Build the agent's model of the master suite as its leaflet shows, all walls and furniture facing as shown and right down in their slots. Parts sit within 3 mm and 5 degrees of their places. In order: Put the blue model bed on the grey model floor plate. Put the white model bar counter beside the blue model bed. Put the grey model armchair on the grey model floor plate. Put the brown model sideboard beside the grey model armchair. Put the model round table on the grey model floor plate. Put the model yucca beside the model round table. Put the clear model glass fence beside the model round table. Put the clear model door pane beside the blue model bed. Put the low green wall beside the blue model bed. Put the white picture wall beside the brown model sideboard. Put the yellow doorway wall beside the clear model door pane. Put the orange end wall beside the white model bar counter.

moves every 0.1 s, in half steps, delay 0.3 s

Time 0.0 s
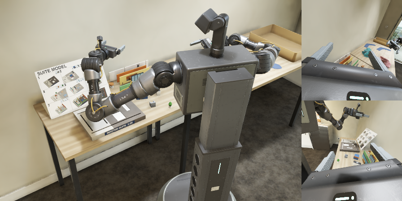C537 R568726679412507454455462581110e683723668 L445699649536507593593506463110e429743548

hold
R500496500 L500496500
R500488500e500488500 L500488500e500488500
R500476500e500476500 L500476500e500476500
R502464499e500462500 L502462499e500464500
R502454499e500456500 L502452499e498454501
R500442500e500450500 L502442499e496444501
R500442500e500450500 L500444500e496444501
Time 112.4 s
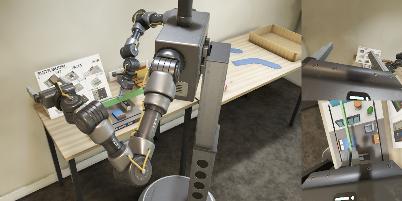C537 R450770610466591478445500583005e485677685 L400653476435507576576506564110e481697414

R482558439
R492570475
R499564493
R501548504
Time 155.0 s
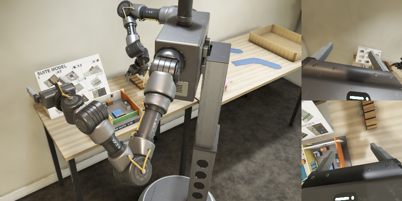C537 R473759651477591534583500555110e465658669 L400653476435507576576506564110e481697414

hold
hold
hold
hold
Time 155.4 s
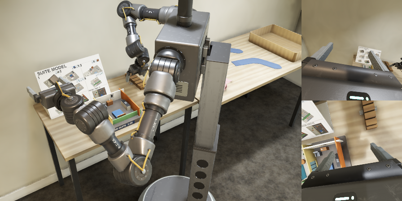C537 R473759651477591535583500555110e465658668 L400653476435507576576506564110e481697414

hold
hold
hold
hold
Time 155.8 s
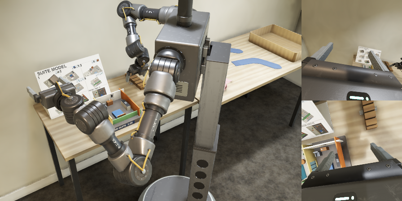C537 R473759651477591535583500555110e465658668 L400653476435507576576506564110e481697414

done
